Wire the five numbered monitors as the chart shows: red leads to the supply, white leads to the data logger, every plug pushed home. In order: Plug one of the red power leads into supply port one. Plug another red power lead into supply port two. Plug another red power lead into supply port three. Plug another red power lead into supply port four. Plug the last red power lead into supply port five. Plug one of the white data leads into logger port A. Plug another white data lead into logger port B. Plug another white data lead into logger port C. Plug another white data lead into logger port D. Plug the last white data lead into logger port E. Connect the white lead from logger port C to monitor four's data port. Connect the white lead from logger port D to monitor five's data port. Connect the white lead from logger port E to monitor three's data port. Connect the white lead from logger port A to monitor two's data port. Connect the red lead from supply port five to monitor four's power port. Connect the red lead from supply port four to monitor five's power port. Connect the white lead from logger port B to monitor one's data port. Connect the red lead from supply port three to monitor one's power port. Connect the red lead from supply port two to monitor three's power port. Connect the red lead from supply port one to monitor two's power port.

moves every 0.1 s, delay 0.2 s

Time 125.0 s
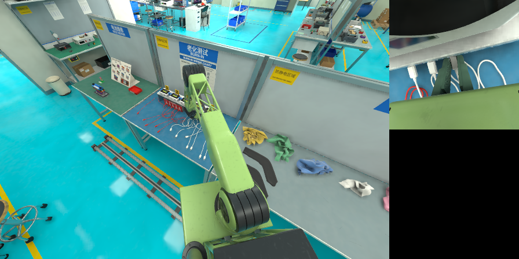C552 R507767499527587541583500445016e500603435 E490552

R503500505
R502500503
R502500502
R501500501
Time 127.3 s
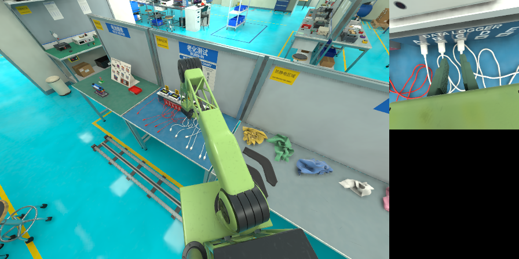C552 R495757492519587546592500461026e493592431 E490552

R482500495499478500500
R481501493499477500500
R482501492500476501500
R483502489500476501500
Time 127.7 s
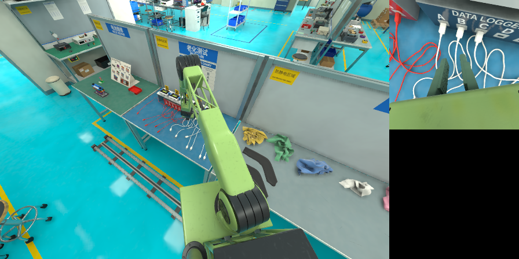C552 R485755488503587550600500495026e492589429 E490552

R482502486500475500500
R481501483500474500500
R482501479500473501500
R483501475500471501500
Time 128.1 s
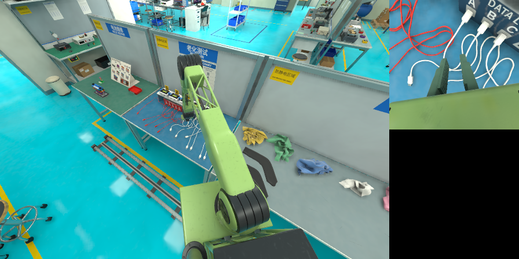C552 R477756484484587547595500532026e494588430 E490552

R484501471500469501500
R486502467499469500500
R489502463499468500500
R492501462500468501500
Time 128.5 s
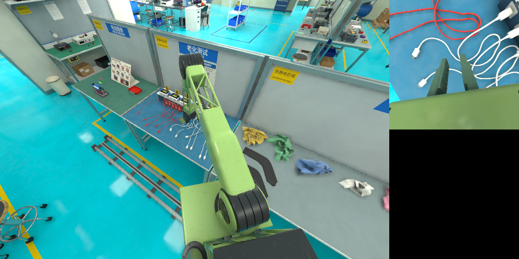C552 R469756473465587536572500569026e497588430 E490552

R496501460500468501500
R500501458499468500500
R504501457499468500500
R508502456499468501500
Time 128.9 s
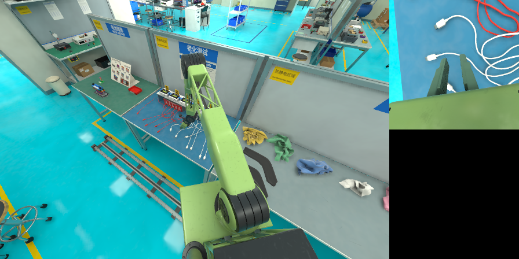C552 R465757455453587516531500595026e499587431 E490552

R512502456499468501500
R516501458500468500500
R520501459500468500500
R524502460499469500500
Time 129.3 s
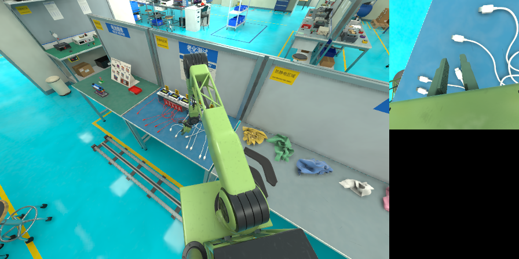C552 R469757436451587491482500598026e502587432 E490552

R527502464499470500500
R527502468500471500500
R526503473500473499500
R524505478499476499500
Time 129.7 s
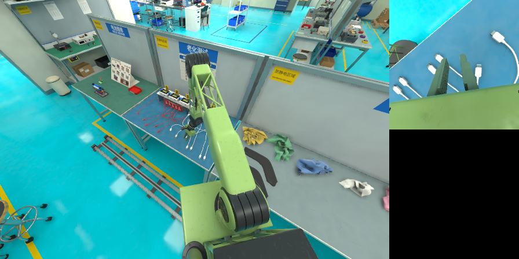C552 R479758418460587470439500579026e505588433 E490552

R522507484499479500500
R518508489500482500500
R511506493500488499500
R506503496500494499500
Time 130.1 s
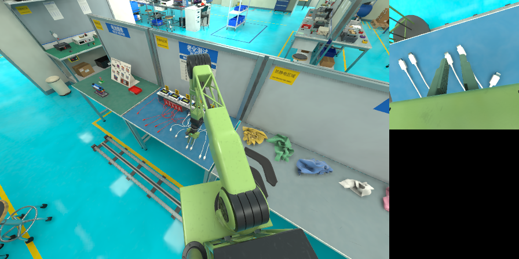C552 R490760409474587457414500552026e507589433 E490552

R503502499500497500500
hold
R500500500
hold
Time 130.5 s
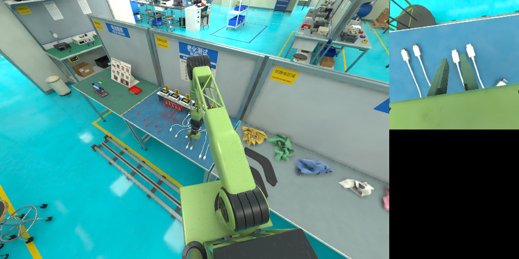C552 R493762406480587455409500541026e506591434 E490552

hold
hold
hold
R499504498500499500500
R498509496500498500500
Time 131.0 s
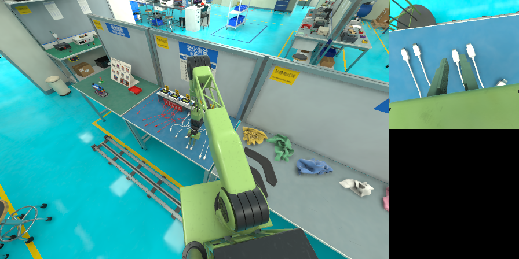C552 R493762406480587454409500541026e506591434 E490552

R498513495
R498515495500499500500
R498515496500499500500
R499512498
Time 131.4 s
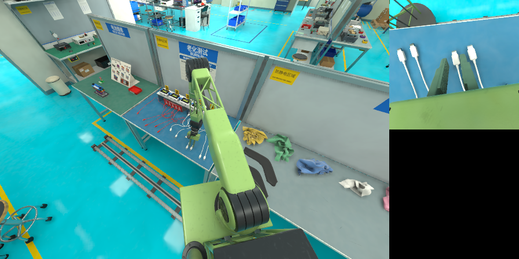C552 R492766405481587454408500539026e505595434 E490552

R500510499
R500508500
R500506500
R500505500
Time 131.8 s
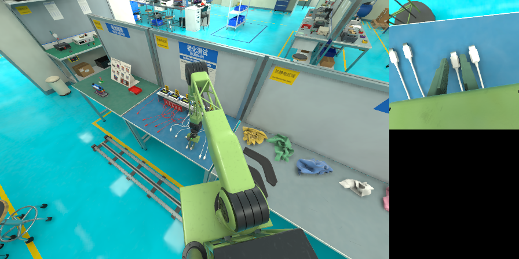C552 R492771404481587454408500538026e503600435 E490552

hold
R500502500
hold
hold
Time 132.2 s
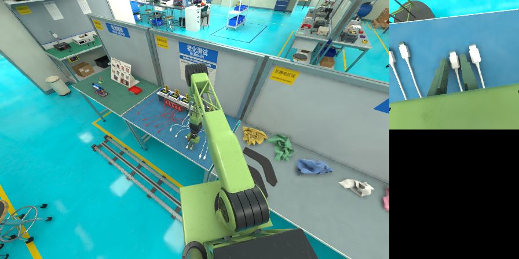C552 R492773404481587454408500538026e503603436 E490552

R500500501500500500474
hold
hold
hold
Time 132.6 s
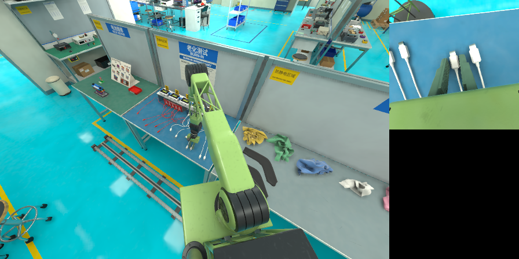C552 R492773404481587454408500538018e503603436 E490552

hold
hold
hold
hold
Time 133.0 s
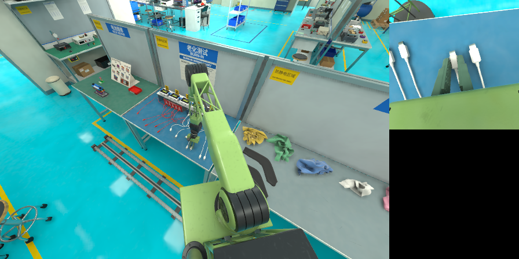C552 R492773404481587454408500538016e503603436 E490552

R500493500
R499486500500501500500
R494478502500506500500
R488474506499512500500
R481471512500519500500
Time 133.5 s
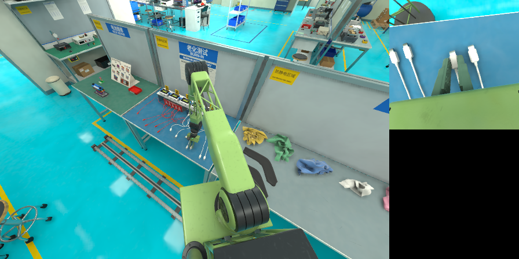C552 R491769404480587454408500540016e503600435 E490552

R476472518500526500500
R474480525500530501500
R474490531500531501500
R477496537500532501500
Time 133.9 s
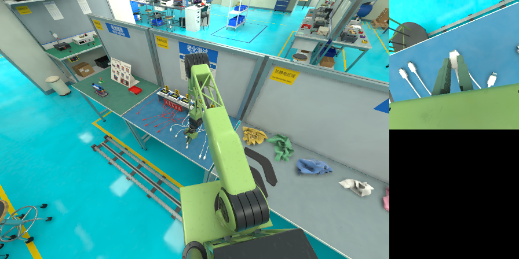C552 R482757411467587463426501568016e504587432 E490552

R479499539500532501500
R483501541501532500500
R487501543501532500500
R491501543501532500500
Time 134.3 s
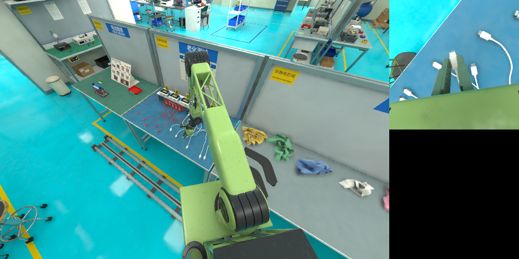C552 R472755427453586482466501594016e504585432 E490552

R496501543501532500500
R500501543501532500500
R503501543501532500500
R507501542501532500500
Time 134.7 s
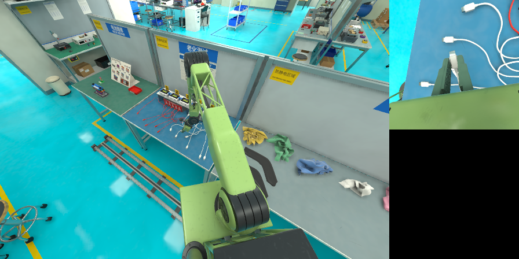C552 R469755445451587507515501599016e503585431 E490552

R511501540500532500500
R515502538500532500500
R519502536501531499500
R522503532501531499500
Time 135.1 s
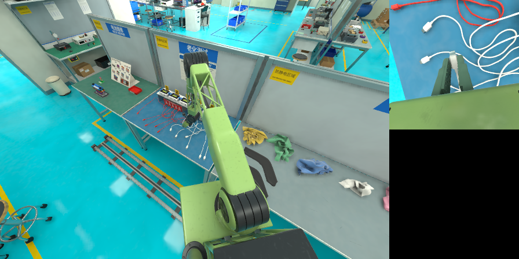C552 R473756464459587529559501580016e502586431 E490552

R523503528500532499500
R525503525500532499500
R526504521500531499500
R527505516501530499500
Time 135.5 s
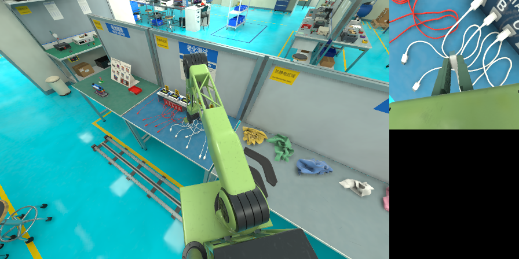C552 R482757477477587544590501544016e502587432 E490552

R527505512501529499500
R527506508500528499500
R526507506500528499500
R526508504500527499500
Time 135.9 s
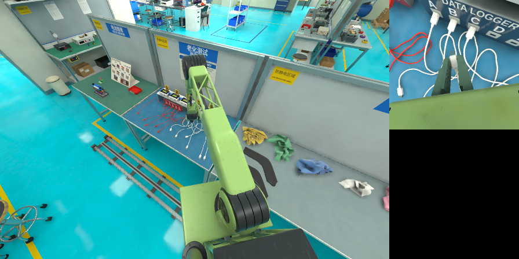C552 R494758484499586550600501500016e500589432 E490552

R526511502500526499500
R526514502500523500500
R525517503499519500500
R520515505500513500500
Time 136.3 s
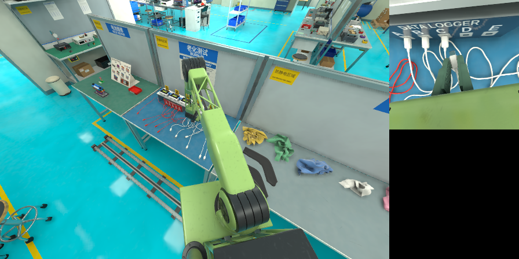C552 R506762486520586546592501460016e500593433 E490552

R512508506500507499500
R506502505
R503501502
R502501501
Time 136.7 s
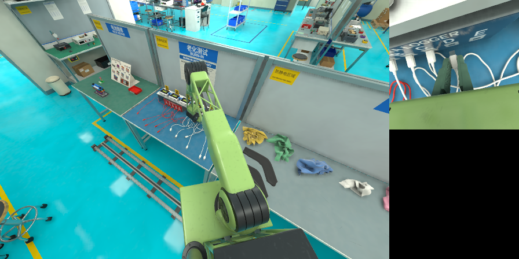C552 R513767488527587542584500445016e502600435 E490552

hold
hold
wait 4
R502499502500501501500
R503499504
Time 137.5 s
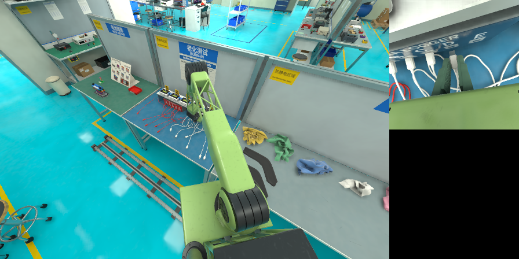C552 R514767488527587542584500445016e503600435 E490552

R503500504
R503500504
R503500504
R503500505
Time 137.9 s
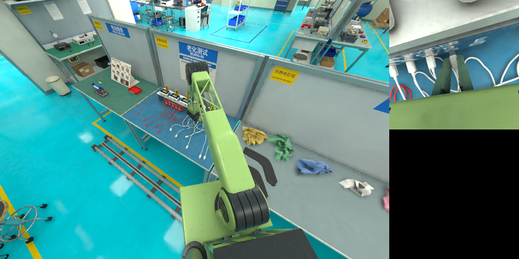C552 R515767490527587542583500445016e505600435 E490552

R503499505
R504499506
R504500507
R504500508
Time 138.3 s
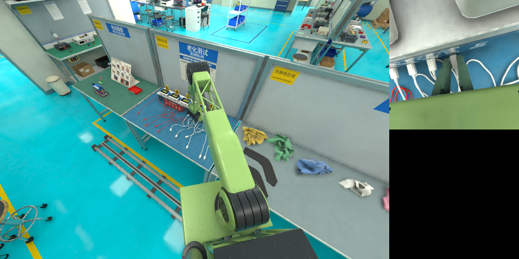C552 R516767491527587541583500445016e506600436 E490552

R504500507
hold
hold
hold
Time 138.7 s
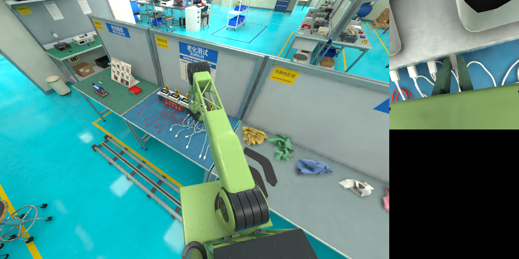C552 R517767492527587541583500445016e507601436 E490552

R502500504
R501500502
hold
R501499501
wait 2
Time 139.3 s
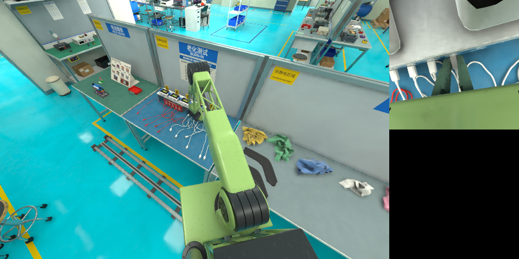C552 R517767492527587541583500445016e506601436 E490552

R500500500500500500500
hold
hold
hold
R500500500500500500510
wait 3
R500498499
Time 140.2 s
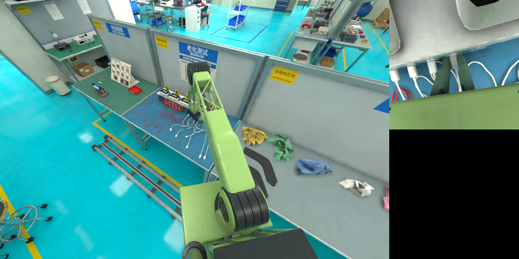C552 R516767492527587541583500445024e506601436 E490552

R498493497
R494488494501499499500
R486483489501495499500
R477481485500489500500
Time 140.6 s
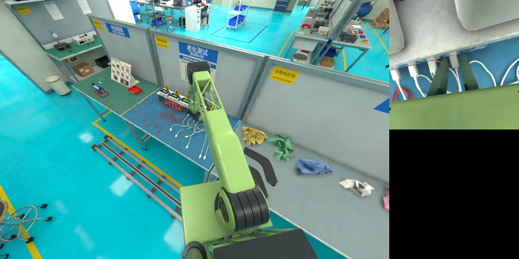C552 R516766492527587541583501445026e506599435 E490552

R471481483500484500500
R471485483500481500500
R475491486499478500500
R481497489499476500500
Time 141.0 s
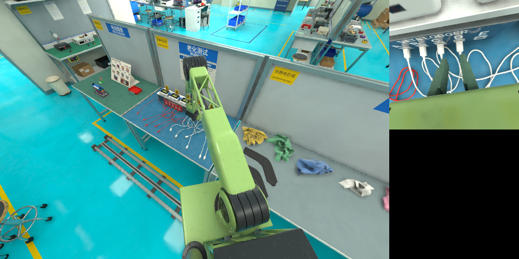C552 R507758486521586546591500458026e500590432 E490552

R484500490500475501500
R485501489500474501500
R485501485500473500500
R484501481500471500500
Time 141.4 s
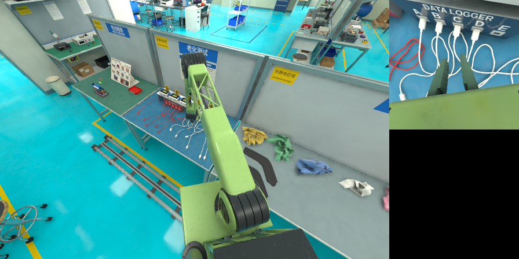C552 R497755480503587550600500493026e500586431 E490552

R485501477500470501500
R486502474500470501500
R488502470499469501500
R489502466499469500500
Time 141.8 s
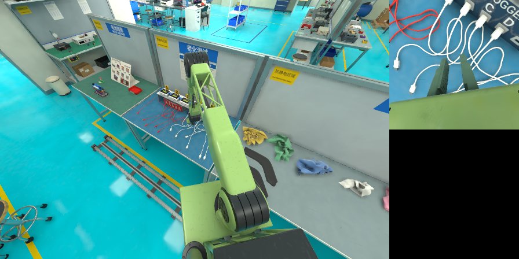C552 R490756471482587547593500536026e504586432 E490552

R492501463500469500500
R495501461500469501500
R498502459500469501500
R501502457499469501500
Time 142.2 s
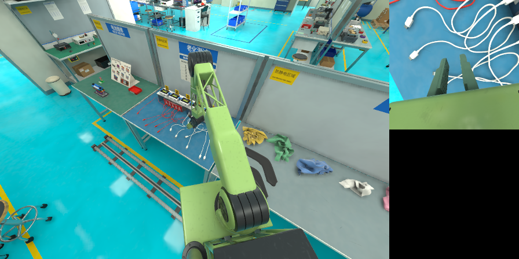C552 R485756456463587533567500574026e509586433 E490552

R504502455499469500500
R509502454500469500500
R513502453500470500500
R516501453499470500500
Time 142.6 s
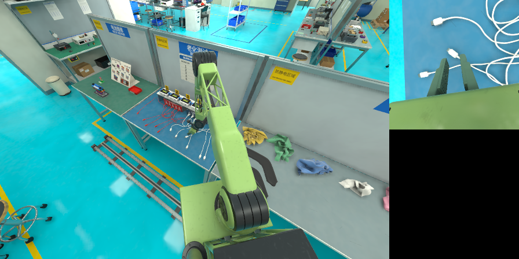C552 R485757437452587513525500597026e515586434 E490552

R520501453499469500500
R524502454499469500500
R527503455499469500500
R531502456500469500500
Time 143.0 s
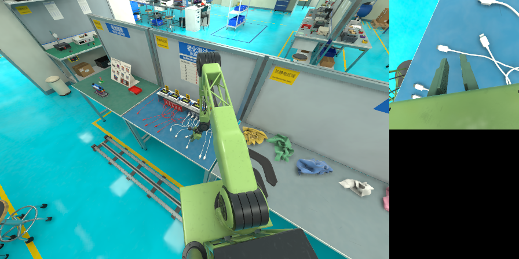C552 R492757416451587490479500598026e521587435 E490552

R534502459500470500500
R534502464499471500500
R532504469499473499500
R531505474500475499500
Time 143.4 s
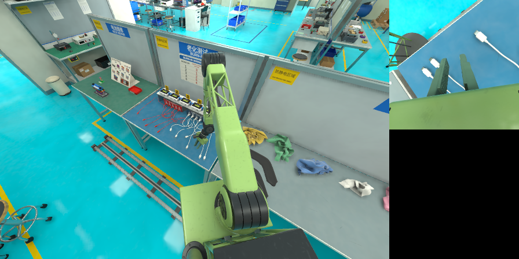C552 R505758397461587469437499578026e528589437 E490552

R528506480500478499500
R522508487500481499500
R516508492500485500500
R510505496500491500500
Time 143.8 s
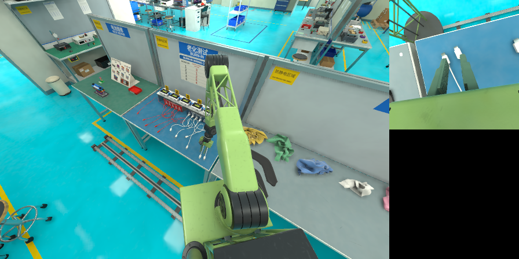C552 R518759385475587457413500549026e532592438 E490552

R506503498500495499500
hold
R501501499500499500500
hold
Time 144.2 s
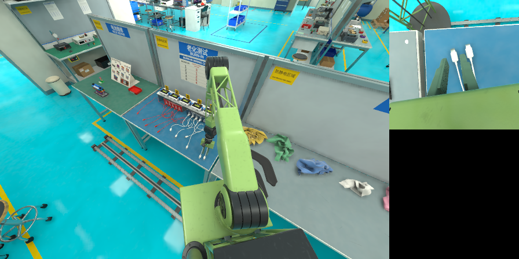C552 R523762383483587453406500535026e532594438 E490552

hold
hold
hold
hold
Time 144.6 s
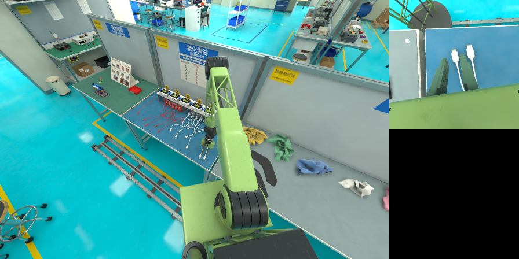C552 R523762382483587453406500534026e532594438 E490552

R499504498
R498509495
R498513494499499500500
R498514494
R498514496
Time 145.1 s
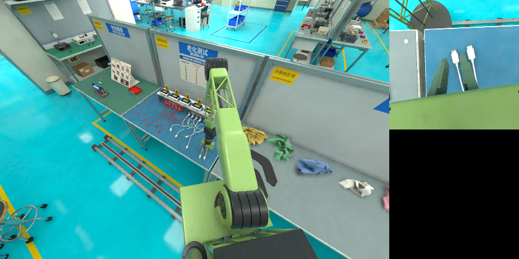C552 R523764381483587453406500534026e532597439 E490552

R499512498
R500510499
R500508500
R500507500
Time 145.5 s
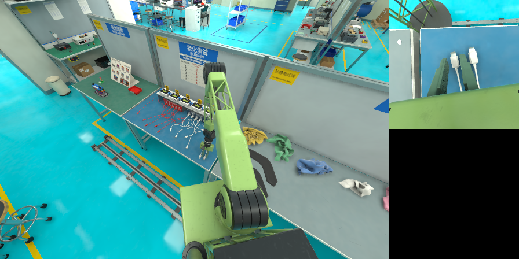C552 R522770379484586452406500533026e530604440 E490552

R500505500
R500503500
hold
R500501500
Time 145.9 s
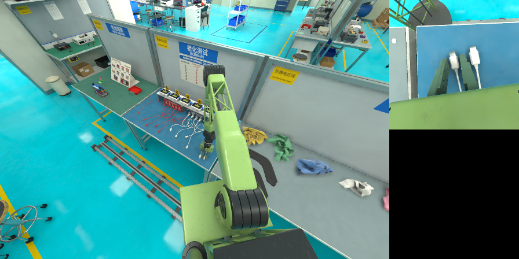C552 R522773379484586452406500533026e530607441 E490552

R500501500500500500474
hold
hold
hold
